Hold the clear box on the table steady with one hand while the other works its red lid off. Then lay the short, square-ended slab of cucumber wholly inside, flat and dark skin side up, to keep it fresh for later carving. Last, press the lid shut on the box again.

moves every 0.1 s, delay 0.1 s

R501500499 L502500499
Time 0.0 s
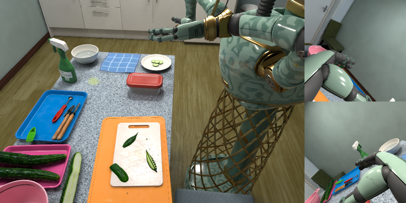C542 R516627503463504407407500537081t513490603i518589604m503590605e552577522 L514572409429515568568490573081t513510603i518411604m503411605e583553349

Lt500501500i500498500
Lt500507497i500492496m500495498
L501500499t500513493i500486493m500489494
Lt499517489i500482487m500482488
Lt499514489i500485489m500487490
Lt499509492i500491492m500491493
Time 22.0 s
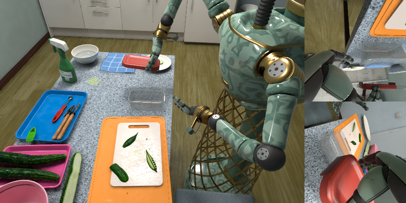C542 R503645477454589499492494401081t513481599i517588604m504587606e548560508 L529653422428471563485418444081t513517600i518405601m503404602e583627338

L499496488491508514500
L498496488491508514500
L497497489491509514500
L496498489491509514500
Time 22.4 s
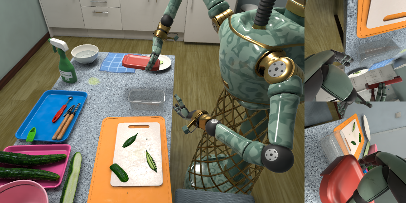C542 R503645477454589499492494401081t513481599i517588604m504587606e548560508 L528651417443466575497409458081t513517600i518405601m503404602e586625336

L496499489491508514500
L496499489491508514500
L495498489490508514500
L495499489490508513500
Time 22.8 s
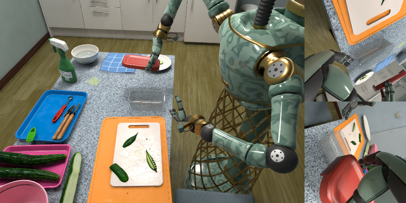C542 R503645477454589499492494401081t513481599i517588604m504587606e548560508 L527651414459467585510406469081t513517600i518405601m503404602e587625335

L494499489491508513500
L494500489491509514500e498502501
L494500489490509514500e497503502
L497500492493506509500e497501501
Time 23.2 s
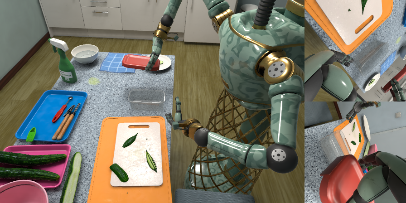C542 R503645477454589499492494401081t513481599i517588604m504587606e548560508 L524651409477474594526406480081t513517600i518405601m503404602e586624335

L499500497
hold
Ri501494502m499495501
hold
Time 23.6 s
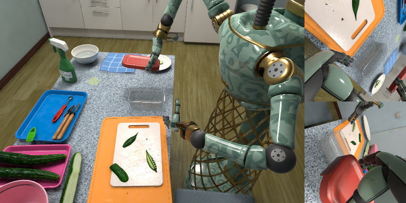C542 R503645477454589499492494401081t513481599i517588604m504587606e548560508 L523651407484478596533407484081t513517600i518405601m503404602e585624335

hold
hold
L502500501
hold
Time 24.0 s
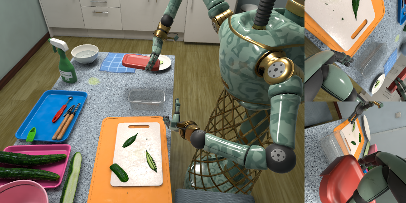C542 R503645477454589499492494401081t513481599i518589604m503587606e548560508 L523651407483478596533407484081t513517600i518405601m503404602e585624335

hold
R501499500499501500500 L497500495495503506500
L494501490491507512500
L493501489489508514500
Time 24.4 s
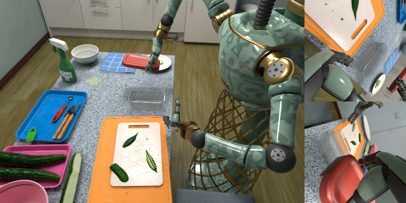C542 R503645477454589498491494401081t513481599i518589604m503587606e548560508 L522651406488482598538408488081t513517600i518405601m503404602e584623335

L493501489490508513500
Rt500503501i499493502m500495500 L493500489490509513500
L492501489489509513500
L492501489489509513500
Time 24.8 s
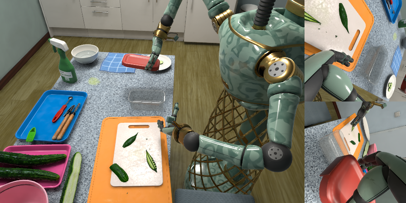C542 R502645477454589498491494401081t513481599i518589604m503587606e548560508 L520652402501494600552415494081t513517600i518405601m503404602e582622335

L492501490489509513500
L492501490489509512500
L492501490490509512500
L492502489490509513500e491501505
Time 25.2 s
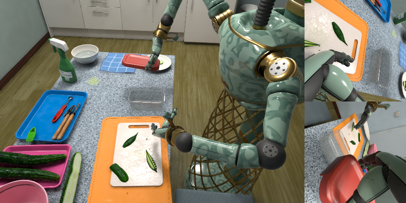C542 R503645477454589498491494401081t513481599i517589604m503587606e549560508 L516653397515512598567426499081t513517600i518405601m503404602e578621336

L492502489489509513500e491501505
L492502490489509512500
L491501490489509512500
L491502490489509512500
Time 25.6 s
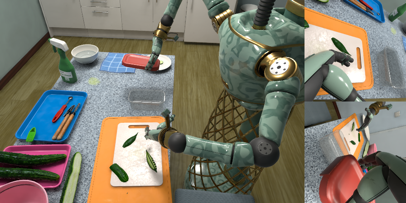C542 R503645477454589498491494401081t513481599i517589604m503587606e549560508 L512655393524531592580440500081t513517600i518405601m503404602e574620337

L492502490489509512500
L492502490489509512500
L491501490488509512500
L491501490488509512500
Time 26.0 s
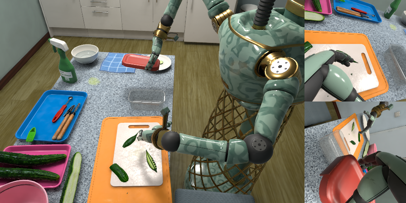C542 R502645477454589498491494401081t513481599i517589604m503587606e549560508 L507656387529553580590457496081t513517600i518405601m503404602e570618339

L492502489489509511500
L491502490489509511500
L491502490488509512500
Rt498504501m501495501 L491503490488510512500e492500506
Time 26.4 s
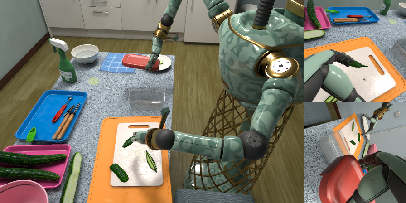C542 R502645477454589498491494401081t513481599i517589604m503587606e549560508 L503658382529571565595472489081t513517600i518405601m503404602e567616340

L491503490489510511500e492502507
L491502490489509511500
L491502490488509511500
L492503490488510511500
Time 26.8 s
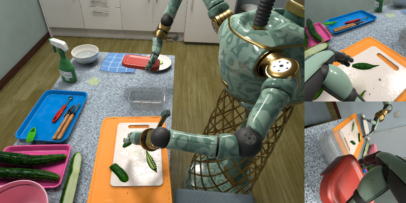C542 R502645477454589498491494401081t513481599i518589604m504588606e549560508 L498660377523585547597485479081t513517600i518405601m503404602e564616342

L491502490488510511500
L491502490488509511500
L491503490488509511500
L491503490488510511500
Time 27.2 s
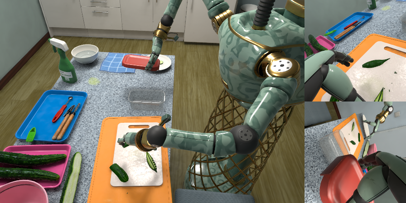C542 R502645477454589498491494401081t513481599i518589604m504588606e549560508 L494661373516594530594495468081t513517600i518405601m503404602e563615343

L492503490488510511500
L492503491488509511500
L492503491488509510500
L492503490488510510500
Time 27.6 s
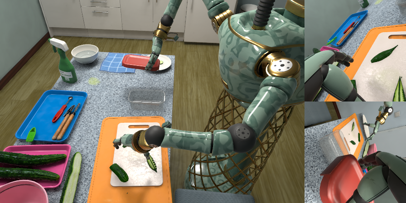C542 R502645477454589498491494401081t513481599i518589604m504588606e549560508 L488663367501600509588503453081t513517600i518405601m503404602e561615344

L491503491488510511500
L492503491487509511500e497505505
L493503491487509510500
L493503491488509510500
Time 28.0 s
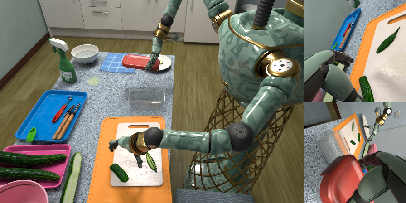C542 R502645477454589498491494401081t513481599i518589604m504588606e549560508 L483664363486599491579506439081t513517600i518405601m503404602e561616345

L493503492489509510500
L494502493490508508500
L496502494492506507500
L498501496494504505500
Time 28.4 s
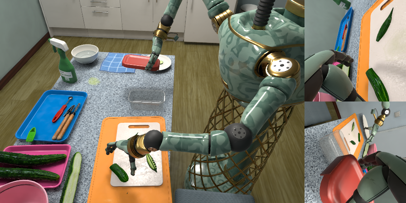C542 R502645477454589498491494401081t513481599i518589604m504588606e549560508 L480665359473594480571506430081t513517600i518405601m503404602e560616345

L500501497496502503500
L501500499
hold
hold
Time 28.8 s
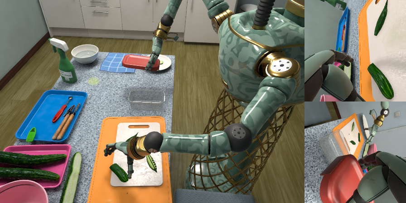C542 R502645477454589498491494401081t513481599i518589604m504588606e549560508 L478666358467591475568505427081t513517600i518405601m503404602e561617345

hold
Rt499503501m499494500
R502500501 L503499501
hold
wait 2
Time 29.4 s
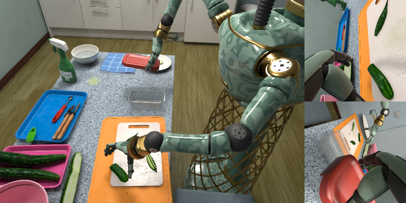C542 R503645478454589498491494401081t513481599i517589604m503587606e549560508 L478666358467591475568505427081t513517600i518405601m503404602e561617345

L502501500
L502503500
L502504501501500500500
L502504501
L502504500
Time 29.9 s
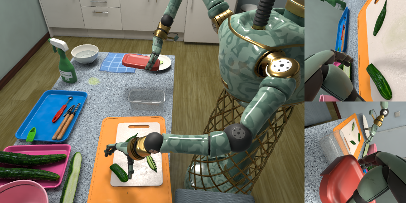C542 R503645478454589498491494401081t513481599i517589604m503587606e549560508 L478667358467591476568505427081t513517600i518405601m503404602e561617346

L502504500
L502505500
L502505501
L502504501
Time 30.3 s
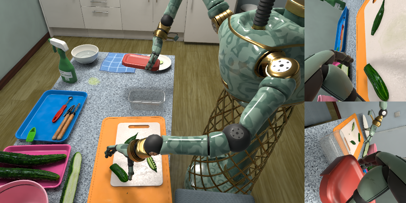C542 R503645478454589498491494401081t513481599i517589604m503587606e549560508 L478669358467591476568505427081t513517600i518405601m503404602e560618347

L502504501
L502505501
L502505500
L502504500
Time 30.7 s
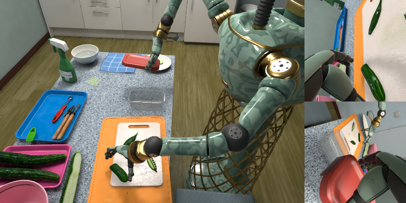C542 R503645478454589498491494401081t513481599i517589604m503587606e549560508 L478671358467591476568505427081t513517600i518405601m503404602e560619347

L502504500
L502504500
L502503501
L503503501
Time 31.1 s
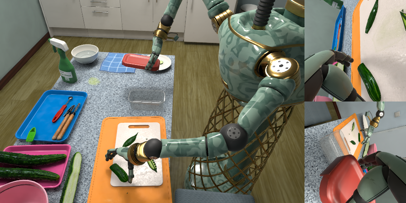C542 R503645478454589498491494401081t513481599i517589604m503587606e549560508 L478673358467591476568505427081t513517600i518405601m503404602e560620348

L503504500
L502504500
L502504500
L502504500
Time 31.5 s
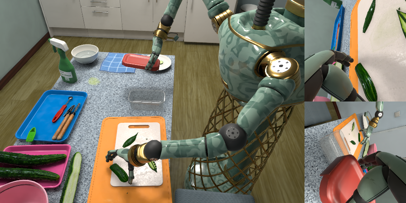C542 R503645478454589498491494401081t513481599i517589604m503587606e549560508 L478675358467591476568505427081t513517600i518405601m503404602e559621349

L502504500
L503503501
L503499500
hold
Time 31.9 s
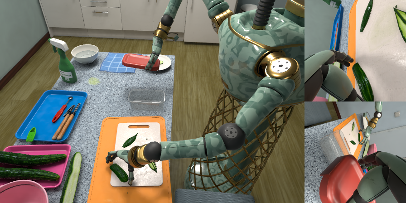C542 R503645478454589498491493401081t513481599i517589604m503587606e549560508 L478677359467591476568505427081t512517600i518405601m503404602e559621350

hold
hold
hold
hold
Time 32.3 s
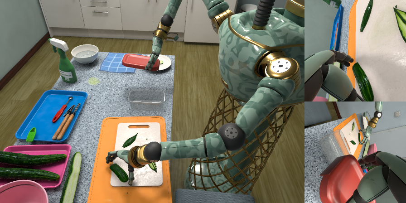C542 R503645478454589498491494401081t513481599i517589604m503587606e549560508 L478677358467591476568505427081t512517600i518405601m503404602e559621350

L502497501t500498501i500502501m500502501
L502496501m500501500
hold
L502498500t500498500i500502500m500501500
Lt500493503i500507503m500507503
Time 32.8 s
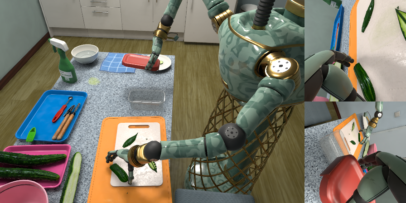C542 R503645478454589498491494401081t513481599i517589604m503587606e549560508 L478676358467591476568505427081t512515601i518407602m503406602e559621350

Lt500490504i500510503m500511503
Li500508503m500510502
Lt500501500i500499500m500501501
Lt501500500i500499500m500499500
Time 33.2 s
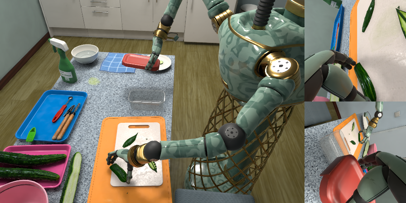C542 R503645478454589498491494401081t513481599i517589604m503587606e549560508 L478676358467591476568505427080t512507604i518416605m503415605e559621350

Lt500501500i500502500m500502500
Li500504501
Lt500495501m500501500
L504499500500499499500t500494501i500502501
L505499498502498497500t500497501m500501500
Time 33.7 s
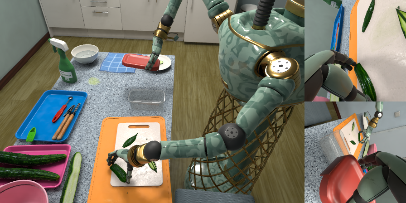C542 R503645478454589498491494401081t513481599i517589604m503587606e549560508 L478676358467591476568505427077t513506604i518416605m503416605e559621349

L508499496504498496500i500503500
L510499494506497494500
L511499493506496493500i500502500
L511499493507496493500
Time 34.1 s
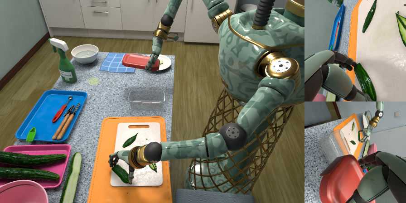C542 R503645478454589498491493401081t513481599i517589604m503587606e549560508 L480676357474594480571504429076t512506605i518418605m503417605e559620349

L511500493507496493500m500501500
L512500493507496493500
L512499493507497493500
L512499493508497494500t501498500
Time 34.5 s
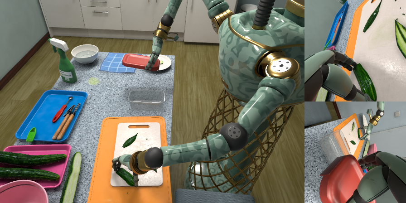C542 R503645478454589498491494401081t513481599i517589604m503587606e549560508 L485676354487599490576503435076t512506605i518417605m503418605e559619348

Rt498503501i500494502m501495501 L512500494507496494500
L511500495506496494500
L509500496505497495500
L507500498504498497500
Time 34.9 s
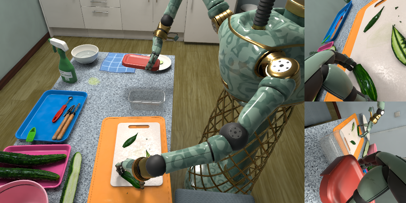C542 R503645478454589498491494401081t512481599i518590604m504587606e549560508 L489676351495600498579503439076t513506604i518417605m503418605e559618348

hold
L503500500
Lt501499500
hold
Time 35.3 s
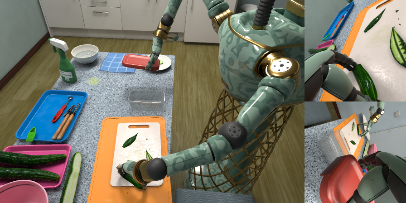C542 R503645478454589498491494401081t512481599i518590604m504587606e549560508 L490676351498600502580503440076t513506604i518417605m503418605e559618348

Li500501500
Lt500499500
Lt500501500i500499500m500499500
Lt500502500i500497500m500497500
Rt500503501i499493502 Lt500503500i500496500m500496500
Lt500504499i500496499m500495500
Lt500504499i500496499m500494500
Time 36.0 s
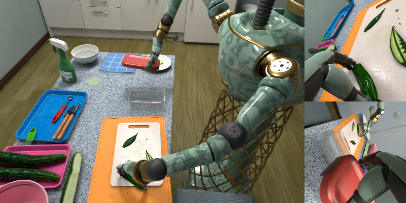C542 R503645478454589498491494401081t512481599i517589604m504587606e549560508 L490676351498600502580503440081t513509604i518413605m503415605e559618348

Lt500502499
hold
L505499499499500501500
L506499498
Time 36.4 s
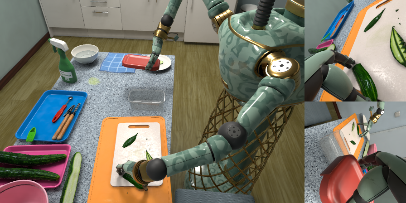C542 R503645478454589498491494401081t513481599i517589604m504587606e549560508 L490676350497600501580503440081t513511603i518410604m503410605e559618347

L505500499501501503500
L504502500502500504500
L503501501502500503500
L503500501
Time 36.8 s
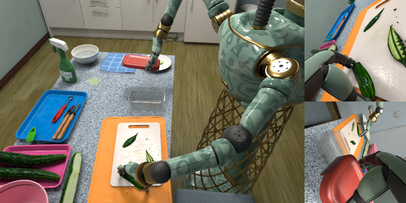C542 R503645478454589498491494401081t513481599i517589604m504587606e549560508 L491677350493600503580507440081t513512603i518410604m503410605e562619346

hold
Lt500490502i500504501m500504500
Lt500491502i500509501m500506500
Lt500490502i500503501m500502500
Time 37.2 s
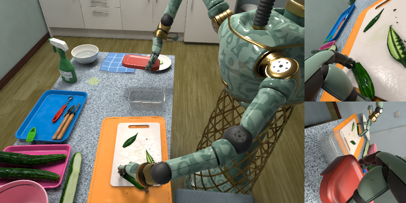C542 R503645478454589498491494401081t513481599i517589604m504587606e549560508 L491677350493600503579508440081t513507604i518413605m503412605e562620346

Lt500490501i500503501m500501500
Lt500489501i500503501m500502500
Lt500492501i500506502m500504501
Ri501494502m499495500
